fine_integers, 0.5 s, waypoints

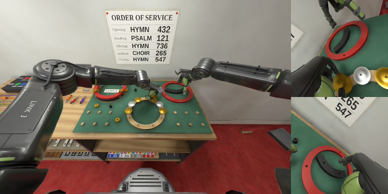R 583 -233 111, 1 1 -100, 100 1 1, 96, tips 15 -12 123, 24 104 125, 6 106 125, -10 41 66, -21 39 59. L 551 -56 52, 0 1 -100, -77 64 1, 23, tips 16 -21 106, 17 -73 108, 6 -44 64, -10 -42 58, -22 -41 52. Base. Head 0 46. Camera 104 -2 515, 70 0 -72, 0 -100 0
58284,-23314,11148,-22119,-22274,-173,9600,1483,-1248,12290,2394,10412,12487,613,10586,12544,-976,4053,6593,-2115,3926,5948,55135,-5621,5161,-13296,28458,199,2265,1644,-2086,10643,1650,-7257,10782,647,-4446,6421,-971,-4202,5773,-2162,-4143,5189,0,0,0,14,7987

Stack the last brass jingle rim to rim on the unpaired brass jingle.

58284,-23324,11149,-22169,-22251,-177,9600,1550,-1228,12294,2417,10618,12466,620,10610,12540,-980,4062,6535,-2116,3951,5982,54940,-5567,3384,-13179,28491,235,754,1651,-2468,10542,1661,-6805,10645,649,-4454,6422,-992,-4047,5885,-2092,-4071,5246,-43,23,0,9,7987
